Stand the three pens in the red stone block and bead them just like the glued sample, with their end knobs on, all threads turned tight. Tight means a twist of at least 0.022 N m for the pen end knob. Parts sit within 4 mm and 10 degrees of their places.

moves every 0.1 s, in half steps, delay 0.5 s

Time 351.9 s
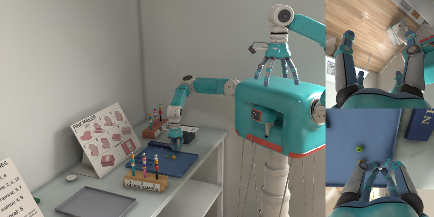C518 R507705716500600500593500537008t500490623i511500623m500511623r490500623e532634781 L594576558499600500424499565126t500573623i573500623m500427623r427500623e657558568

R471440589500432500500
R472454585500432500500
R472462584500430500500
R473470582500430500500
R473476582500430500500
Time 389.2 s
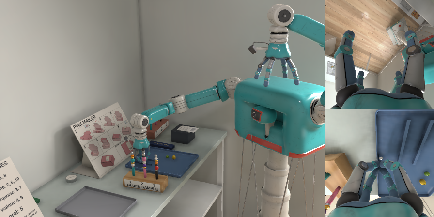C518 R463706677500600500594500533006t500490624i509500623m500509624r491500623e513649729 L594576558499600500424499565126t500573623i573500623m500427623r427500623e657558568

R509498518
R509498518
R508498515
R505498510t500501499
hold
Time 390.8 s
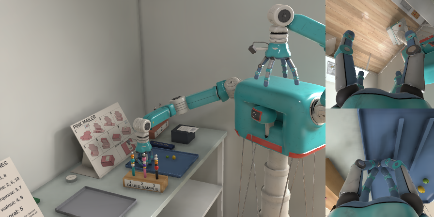C518 R465712682500600500594500533016t500485623i514500623m500514623r485500623e515652735 L594576558499600500424499565126t500573623i573500623m500427623r427500623e657558568

R500504500500496500500
R500510500500492500500
R500514500
R502514501t500504500i496500500m500495500r504500500
R502508501i495500500
Rt500504500m500494500r505500500
Rt500504500i495500500m500494500r505500500
Ri495500500m500496500r505500500
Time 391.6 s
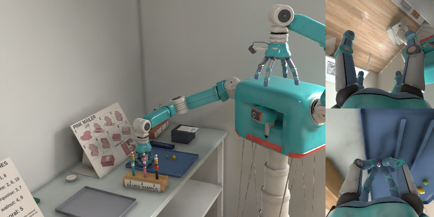C518 R465713682500600500593500536019t500484623i516500623m500516623r484500623e515652734 L594576558499600500424499565126t500573623i573500623m500427623r427500623e657558568

Rt500501499i497500498m500496498r503500498
Rt500505497i492500495m500491494r508500495
Rt500507496i490500494m500488493r511500494
Rm500490494r510500494
hold
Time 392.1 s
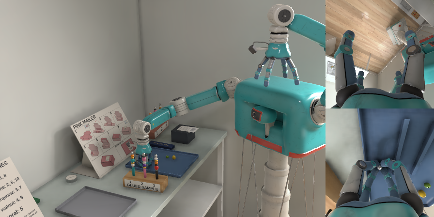C518 R465715682500600500593500536010t500488623i512500623m500511624r488500624e515653734 L594576558499600500424499565126t500573623i573500623m500427623r427500623e657558568

hold
Rr509500495
hold
R502488501
R502472501
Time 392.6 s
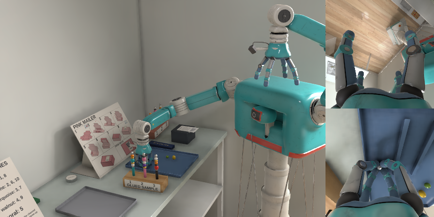C518 R465715682500600500593500536008t500488623i511500623m500510623r489500623e515653734 L594576558499600500424499565126t500573623i573500623m500427623r427500623e657558568

R501448504500498500500
R500422513500492500500
R500406538500478500500
R503404573500458500500
R505410594498444499500
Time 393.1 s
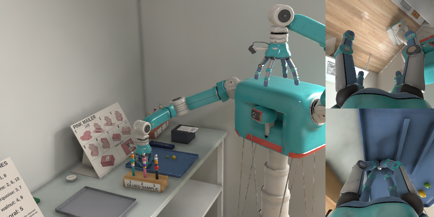C518 R465715682500600500593500536008t500488623i511500623m500510623r489500623e515653734 L594576558499600500424499565126t500573623i573500623m500427623r427500623e657558568

R504420602498436499500
R505430601501432498500
R505440594501430498500
R504450590500432500500
R503456587500432500500
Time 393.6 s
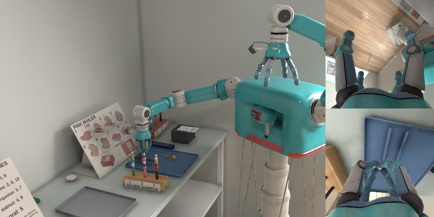C518 R465695690500600500586500552008t500488623i511500623m500510623r489500623e514643744 L594576558499600500424499565126t500573623i573500623m500427623r427500623e657558568

R503464585500430500500
R503470585501430498500
R503476585501432498500
R503480585500432500500
R503484585500430500500
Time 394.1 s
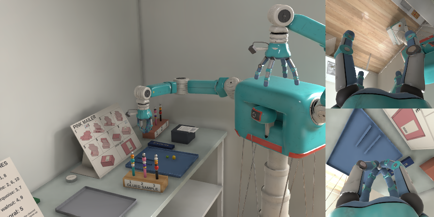C518 R467677716500600500539500592008t500488623i511500623m500510623r489500623e520631765 L594576558499600500424499565126t500573623i573500623m500427623r427500623e657558568

R503488587500430500500
R503492587500432500500
R503494587500432500500
R504496592500430500500
R505498601500430500500t500507496i490499495m500491496r509499496
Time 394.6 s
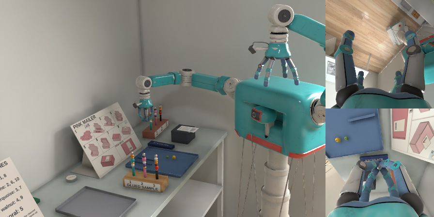C518 R468670739500600500477500597008t500488623i511500623m500510623r489500623e529622777 L594576558499600500424499565126t500573623i573500623m500427623r427500623e657558568

R504498609501434498500
R504498615501442498500
R503498600500456500500
R505496569500470500500
R503496537500482500500
